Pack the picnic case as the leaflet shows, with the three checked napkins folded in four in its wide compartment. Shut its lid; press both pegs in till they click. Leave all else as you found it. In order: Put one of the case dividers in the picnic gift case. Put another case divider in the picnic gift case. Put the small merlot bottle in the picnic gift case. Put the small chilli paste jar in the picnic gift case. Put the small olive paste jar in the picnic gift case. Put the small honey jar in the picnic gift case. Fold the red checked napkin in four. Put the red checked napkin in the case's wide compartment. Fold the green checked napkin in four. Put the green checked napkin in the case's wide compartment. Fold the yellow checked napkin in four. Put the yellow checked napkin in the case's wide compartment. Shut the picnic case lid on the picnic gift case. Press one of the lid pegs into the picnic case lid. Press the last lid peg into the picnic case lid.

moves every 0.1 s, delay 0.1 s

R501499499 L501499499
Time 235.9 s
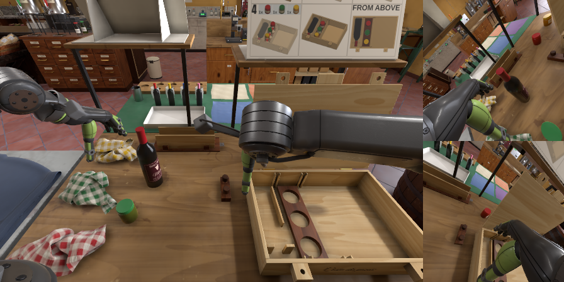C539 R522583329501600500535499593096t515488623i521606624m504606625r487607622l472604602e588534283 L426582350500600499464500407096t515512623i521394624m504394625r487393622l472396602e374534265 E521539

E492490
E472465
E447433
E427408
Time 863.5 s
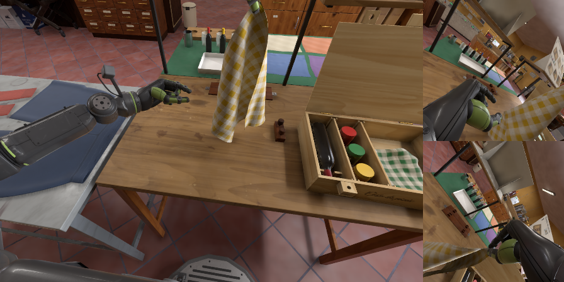C550 R517524358543589515505481598000t514540625i516552626m506545563r490543556l478541551e562503292 L479584366598518493493499400013t515473624i515433625m507457574r490460566l478461559e383575286 E508550

hold
hold
hold
hold
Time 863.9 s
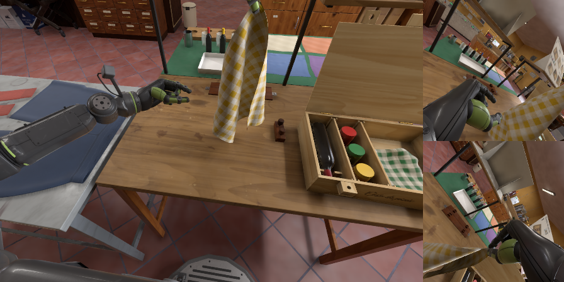C550 R517524358543589515505481598000t514540625i516552626m506545563r490543556l478541551e562503292 L479584366598518493493499400013t515473624i515433625m507457574r490460566l478461559e383575286 E508550

hold
R501499499500498500500
R500498499500496500500 L501499498500501500500
R500498500500494500500 L502499498500502499500
R500498500501492500500 L503500498500502499500
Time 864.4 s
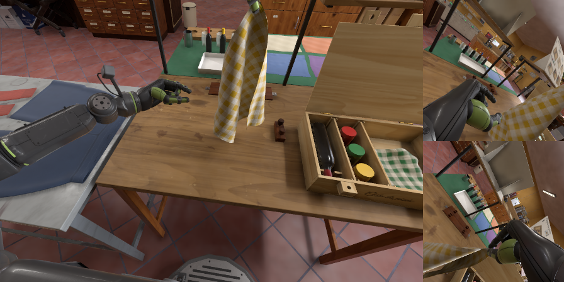C550 R517523359542589516502481598000t514540625i516552626m506545563r490543556l478541551e563503292 L479584365598518492492499400013t515473624i515433625m507457574r490460566l478461559e383575286 E508550

R500498501500490500500 L504500498500503499500
R499498501500489501500 L504500498500503499500
R499498501500489501500 L503500498500503499500
R500498501500488500500 L503500498500503499500
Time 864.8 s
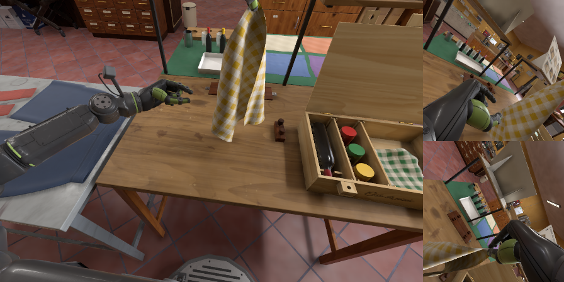C550 R516523360539589522488481598000t514540625i517552626m506545563r490543556l478541551e567504292 L481584365598516488488499401013t515473624i515433625m507457574r490460566l478461559e384578286 E508550

R500498501500488500500 L504499498500503499500
R499498501500489500500 L504500499500503499500
R499498501500489501500 L503500499500503499500
R499498501500489501500 L503500498500503499500
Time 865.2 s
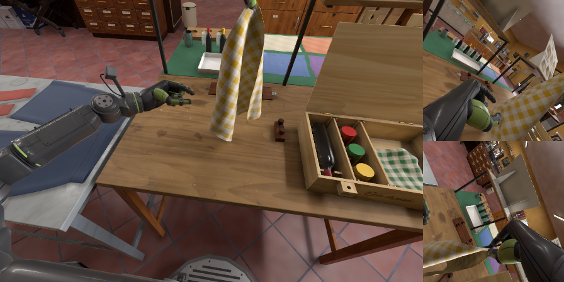C550 R515522361535589528471481594000t513540625i517552626m506545563r490543556l478541551e572506293 L482584365598515484484499401013t515473624i515433625m507457574r490460566l478461559e386581287 E508550

R500498500500489500500e509503499 L503500498499503499500
R500497500500489500500 L503500498500503499500
R500497501501489500500 L504499498500503499500
R500498501500489501500 L504500498500503499500
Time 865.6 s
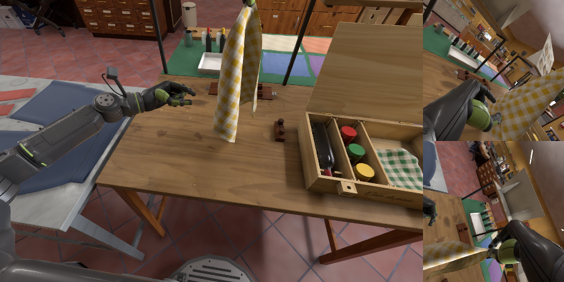C550 R514522362530589534456482588000t513540625i517551626m506545563r490543556l478541551e576508292 L482585364597513479479499402013t515473624i515433625m507457574r490460566l478461559e388583288 E508550

R500499501500489501500 L503500498500503499500
R499498502500489500500 L503500498500503500500
R499498501500489500500 L504500498500503499500
R499498501500489501500 L503500498500503499500
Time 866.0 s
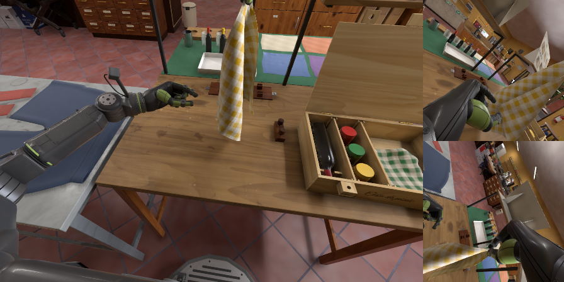C550 R513521364524589539442481579000t513540625i517551626m506545563r490543556l478541551e580511293 L484585364596512475475499403013t515473624i515433625m507457574r490460566l478461559e389584289 E508550

R500498501500488501500 L503500498500503499500
R500498501500489500500 L504499498500503499500
R500498501500489500500 L504500498499503499500
R500497501500490500500 L503500498
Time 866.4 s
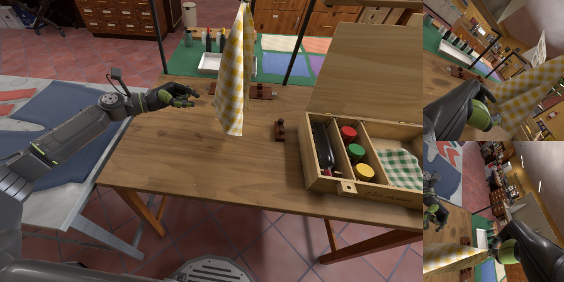C550 R512521365516589542429481568000t513540625i517551626m506545563r490543556l478541551e582514294 L485586363595510470470499405013t515473624i515433625m507457574r490460566l478461559e391586290 E508550

R500498501501494500500 L502500499500501500500
hold
R501499498
hold
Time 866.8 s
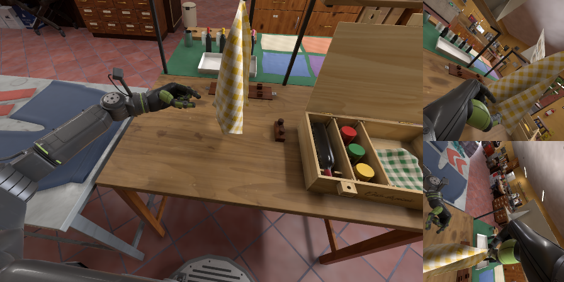C550 R512521366512589544423481561000t513540625i517551625m506545563r490543556l478541551e583516295 L485586363594509468468499405013t515473624i515433625m507457574r490460566l478461559e392587291 E508550

R501499499500499500500
R501498500500495500500 L502499498500502499500
R500498501500491500500 L503500498500503499500
R500498501500489501500 L504500498500503499500
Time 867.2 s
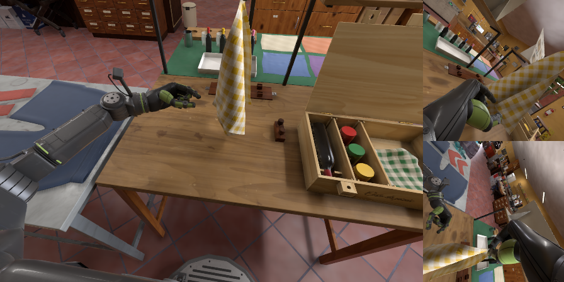C550 R512520366511589544421481558000t512540625i517551625m506545563r490543556l478541551e583516295 L486586363594509467467499406013t515473624i515433625m507457574r490460566l478461559e393587291 E508550

R499498501500488501500 L504499498500503499500
R500498501500489500500 L503499498500503499500
R499499501500489500500e497503503 L503500498500503499500
R500498501500490500500 L503500499
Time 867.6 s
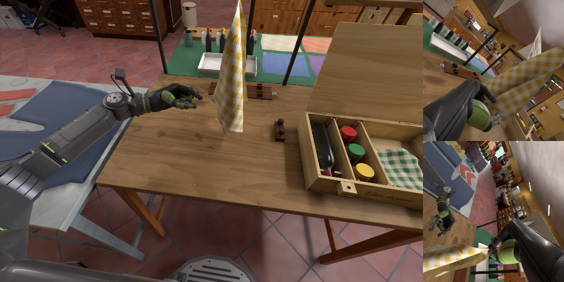C550 R511520367503589545412481544000t512540625i517551625m506545563r490543556l478541551e582520297 L487587362593507463463499407013t515473624i515433625m507457574r490460566l478461559e395588292 E508550

R500497501500492500500 L502500499500502500500
R500498500500494500500 L502499498500502500500
R501499500500496500500 L502499498
L502499499500501500500
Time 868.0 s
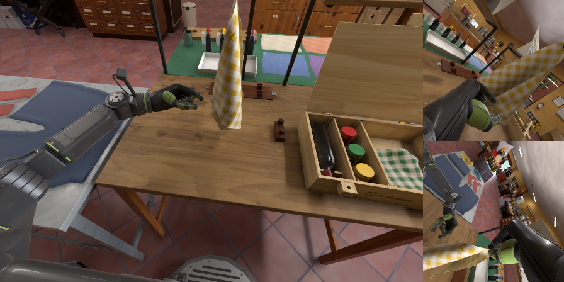C550 R510519368498589545407481532000t512540625i517551625m506545563r490543556l478541551e581521298 L487587362591507460460500408013t515473624i515433625m507457574r490460566l478461559e396589293 E508550

hold
hold
hold
hold
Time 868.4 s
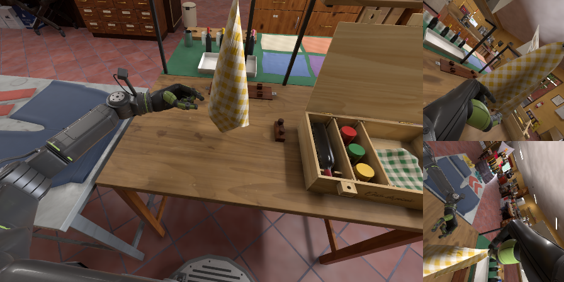C550 R510520368497589545407481531000t512540625i517551625m506545563r490543556l478541551e581521298 L488587362591506459459499409013t515473624i515433625m507457574r490460566l478461559e397589294 E508550

hold
hold
hold
hold
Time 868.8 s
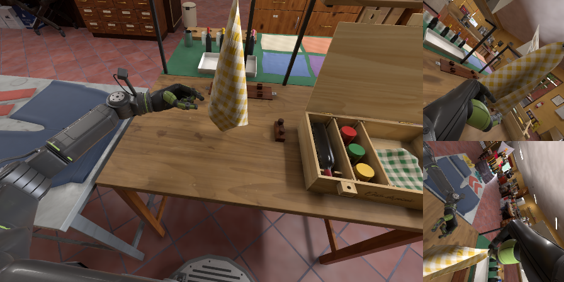C550 R510520368497589545407481531000t512540625i517551625m506545563r490543556l478541551e581521298 L488587362591506459459499409013t515473624i515433625m507457574r490460566l478461559e397589294 E508550

R501499498500499500500
hold
hold
hold
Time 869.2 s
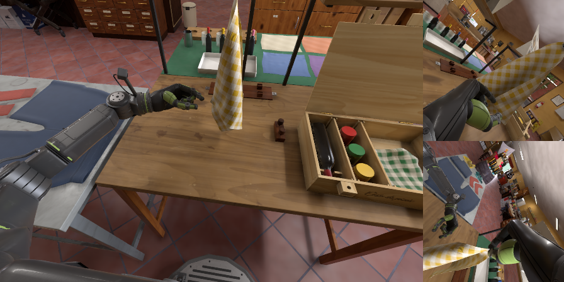C550 R510520368497589545406481530000t512540625i517551625m506545563r490543556l478541551e581521298 L488587362591506459459499409013t515473624i515433625m507457574r490460566l478461559e397589294 E508550

hold
hold
hold
hold
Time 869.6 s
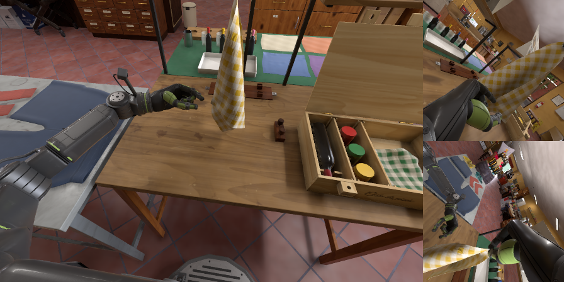C550 R510520368497589545406481530000t512540625i517551625m506545563r490543556l478541551e581521298 L488587362591506459459499409013t515473624i515433625m507457574r490460566l478461559e397589294 E508550

hold
hold
hold
hold
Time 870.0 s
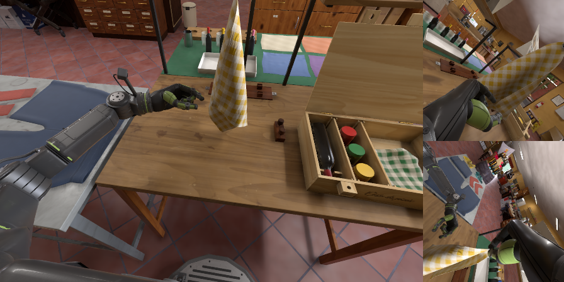C550 R510520368497589545406481530000t512540625i517551625m506545563r490543556l478541551e581521298 L488587362591506459459499409013t515473624i515433625m507457574r490460566l478461559e397589294 E508550

hold
hold
hold
hold
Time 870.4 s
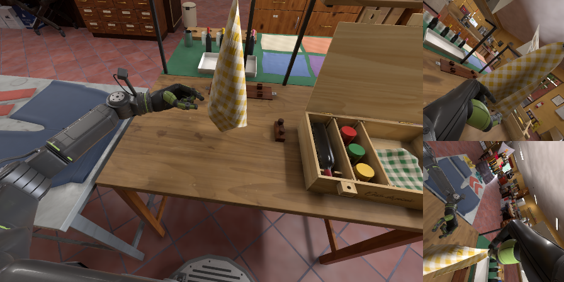C550 R510520368497589545406481530000t512540625i517551625m506545563r490543556l478541551e581521298 L488587362591506459459499409013t515473624i515433625m507457574r490460566l478461559e397589294 E508550

hold
hold
hold
hold
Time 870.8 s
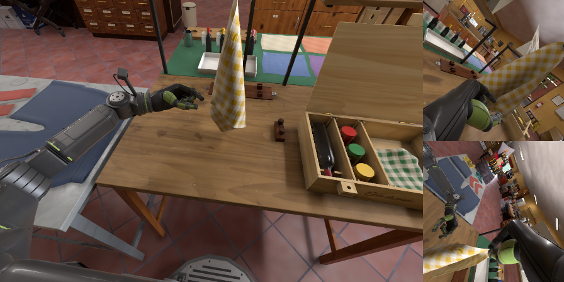C550 R510520368497589545406481530000t512540625i517551625m506545563r490543556l478541551e581521298 L488587362591506459459499409013t515473624i515433625m507457574r490460566l478461559e397589294 E508550

hold
hold
hold
hold
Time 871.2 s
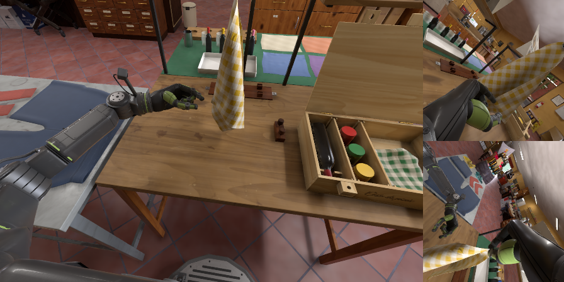C550 R510520368497589545406481530000t512540625i517551625m506545563r490543556l478541551e581521298 L488587362591506459459499409013t515473624i515433625m507457574r490460566l478461559e397589294 E508550

hold
hold
hold
hold
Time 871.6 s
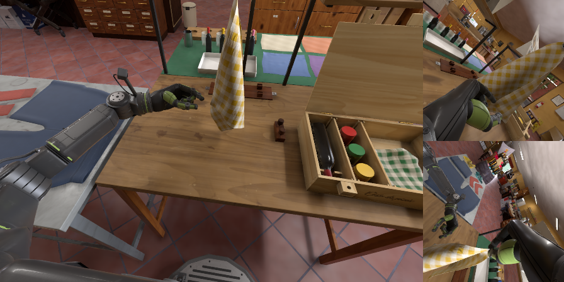C550 R510520368497589545406481530000t512540625i517551625m506545563r490543556l478541551e581521298 L488587362591506459459499409013t515473624i515433625m507457574r490460566l478461559e397589294 E508550

hold
hold
hold
hold
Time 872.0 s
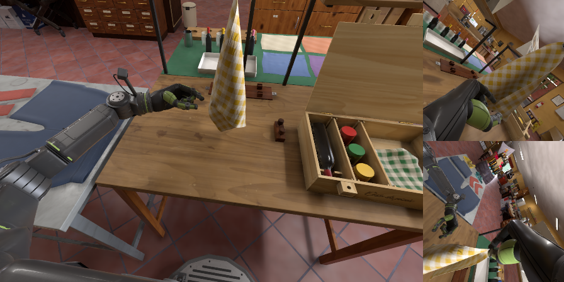C550 R510520368497589545406481530000t512540625i517551625m506545563r490543556l478541551e581521298 L488587362591506459459499409013t515473624i515433625m507457574r490460566l478461559e397589294 E508550

hold
hold
hold
hold
